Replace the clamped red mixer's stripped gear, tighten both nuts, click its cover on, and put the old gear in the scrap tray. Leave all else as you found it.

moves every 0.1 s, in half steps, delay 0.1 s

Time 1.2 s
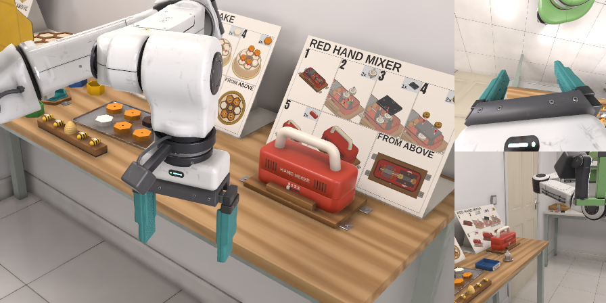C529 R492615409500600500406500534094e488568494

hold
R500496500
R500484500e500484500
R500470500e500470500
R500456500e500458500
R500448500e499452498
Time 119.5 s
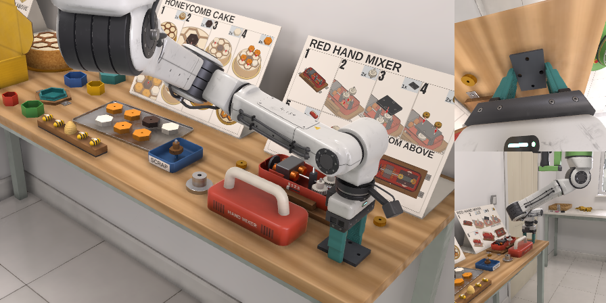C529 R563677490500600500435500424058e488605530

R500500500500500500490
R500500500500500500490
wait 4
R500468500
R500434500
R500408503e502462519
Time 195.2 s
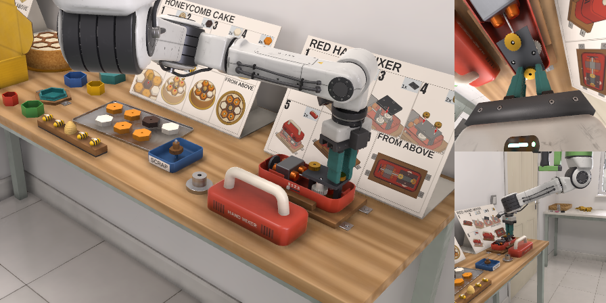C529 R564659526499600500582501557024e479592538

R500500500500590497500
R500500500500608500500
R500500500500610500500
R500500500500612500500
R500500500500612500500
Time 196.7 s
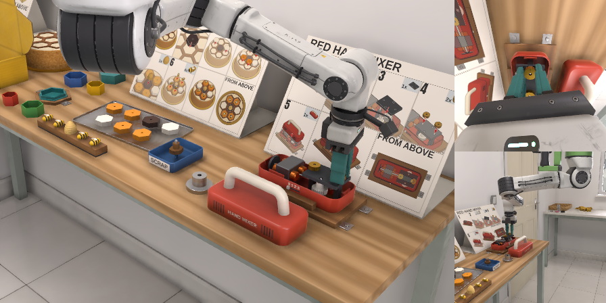C529 R564659526500600500436500423023e485570542

R501498502500612500500
R501500502502612499500
R501498502502610499500
R501498502502610499500e507488499
R501498502500612500500
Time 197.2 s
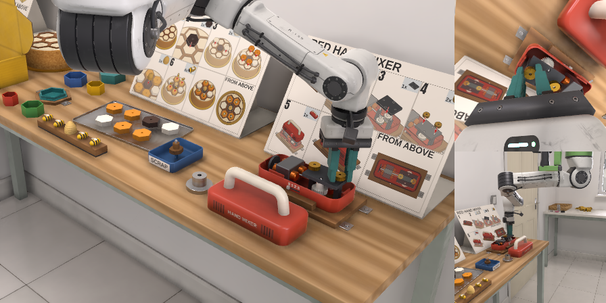C529 R564659526500600500401500514023e487565542

R501498502500612500500
R501498502502610499500
R501498502502610499500
R501498502500612500500
R501500502500604500510
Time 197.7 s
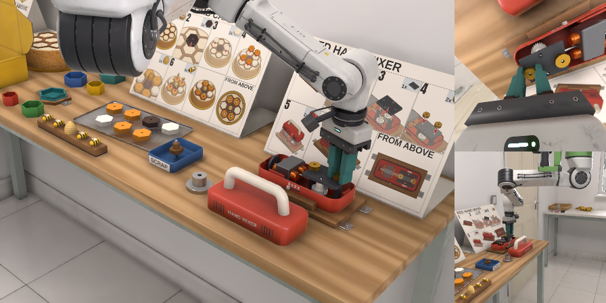C529 R564659526500600500460500592023e489560541

R501498502500566500508
hold
hold
hold
hold
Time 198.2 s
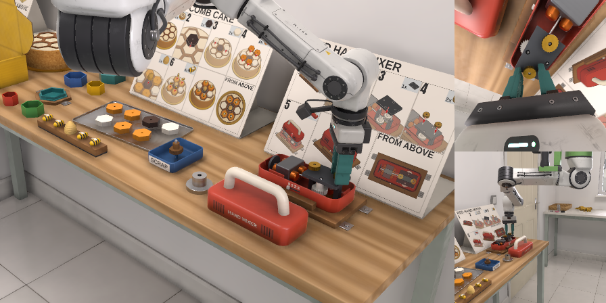C529 R564659526500600500499500600031e490559541

hold
hold
R499500498500456500500
R499500498500410500500
R500500500500390500500
R500500500500390500500e487520503
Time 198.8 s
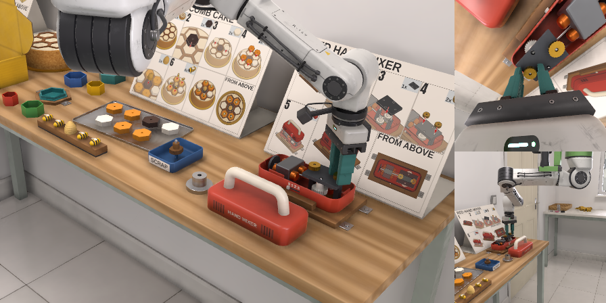C529 R564659526500600500458500591031e489561542

R500500500500390500500
R500500500500388500500
R502500499500388500500
R502498499500390500500
R499498498500390500500
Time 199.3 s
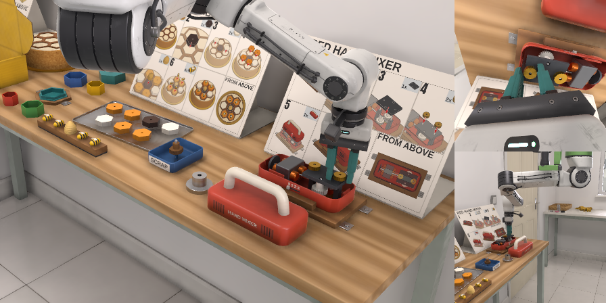C529 R564659526500600500401500512031e487566542

R497500500500388500500
R500500500500388500500
R500500500500390500500
R500500500500390500500e487528500
R500498500500390500500
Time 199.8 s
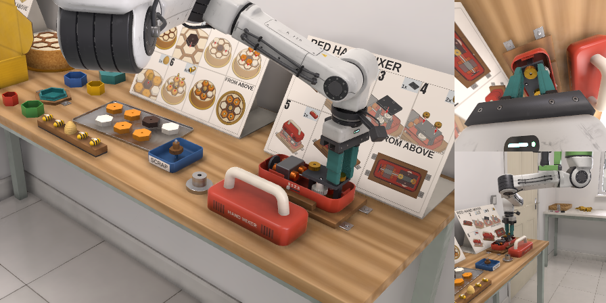C529 R564659526500600500438500422031e484571542

R500498500500390500500
R500498500500388500500
R499500498500388500500
R500500500500390500500
R500500500500390500500
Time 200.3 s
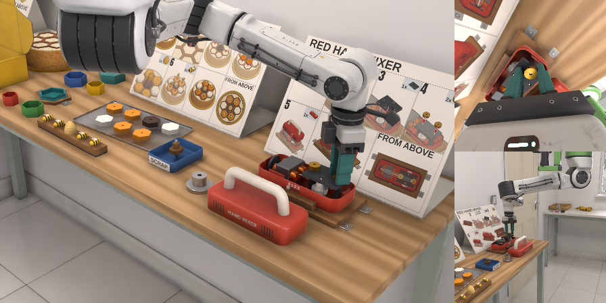C529 R564659526500600500535500406031e482578541

R500500500500388500500
R500500500500388500500
R499500498500390500500
R500500500498390501500
R500500500498390501500e494538489
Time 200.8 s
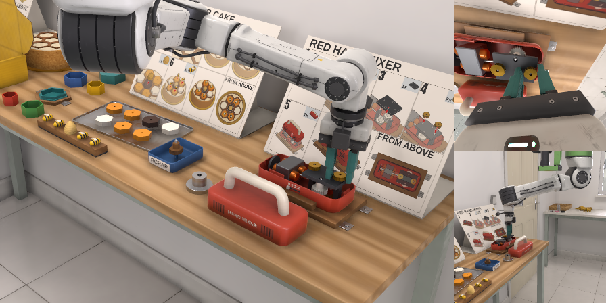C529 R564659526501600500598499480031e480586540

R502500499500390500500
R499500498501396502500
R499498498501434502500
R500500500500476500500
hold
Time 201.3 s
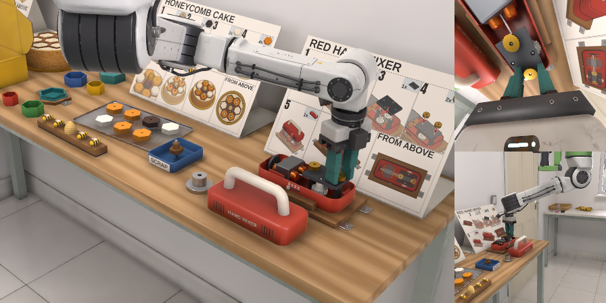C529 R564659526500600500582500557031e479592538

R500500500500500500469
hold
hold
hold
hold
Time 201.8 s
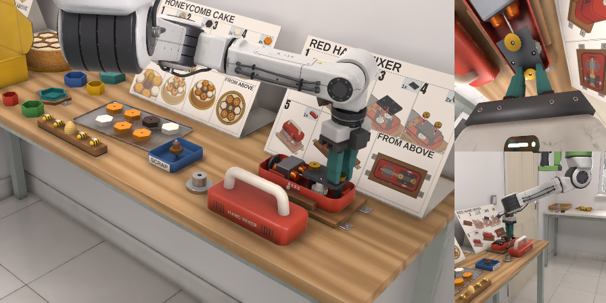C529 R564659526500600500582500557024e479592538

hold
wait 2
R500498500500546500500
R500500500500590500500
R500500500500610500500
R500498500500610500500
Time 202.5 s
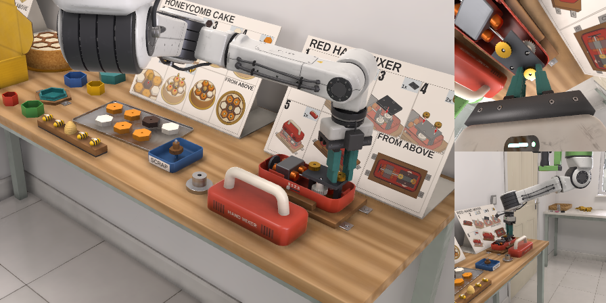C529 R564659526500600500600500508024e480588539

R500500500500610500500
R500500500500612500500
R500498500500612500500
R500498500500610500500
R500498500500610500500
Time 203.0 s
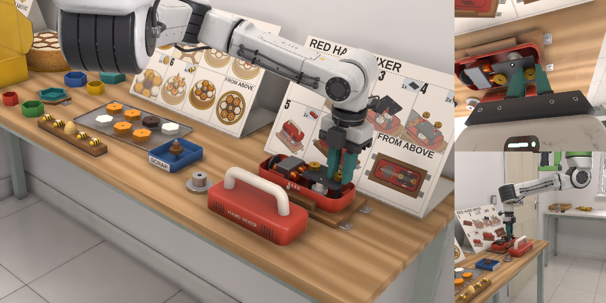C529 R564659526500600500559500419024e482579541

R500500500499612498500
R500498500499612498500
R500498500500610500500
R500498500500610500500
R500498500500612500500
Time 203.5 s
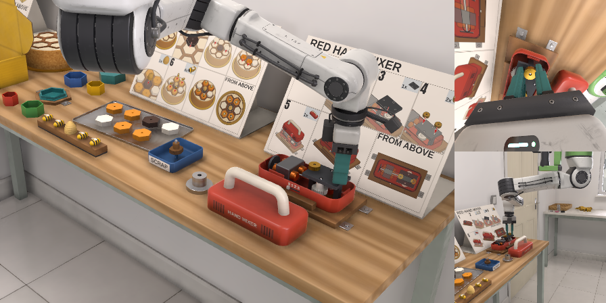C529 R564659526500600500462500407024e484572542

R500498500500612500500
R500498500500610500500
R501498502500610500500e503486500
R501498502500612500500
R501498502500612500500
